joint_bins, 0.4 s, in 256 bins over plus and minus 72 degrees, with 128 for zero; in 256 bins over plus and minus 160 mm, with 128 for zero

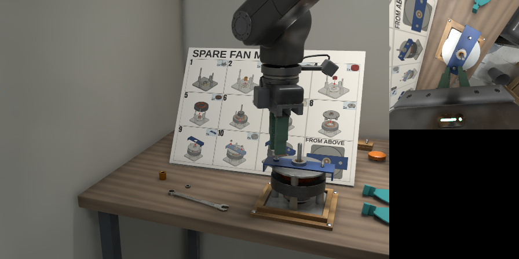R joints -60 22 104 0 54 120, 305 296 118, 0 0 -100, -86 -50 0, 19. Torso joints 435. Base. Camera -423 157 383, 88 37 -30, 38 -92 -2

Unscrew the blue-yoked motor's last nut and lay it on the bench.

128 131 130 128 124 128 43 128 128 128 128
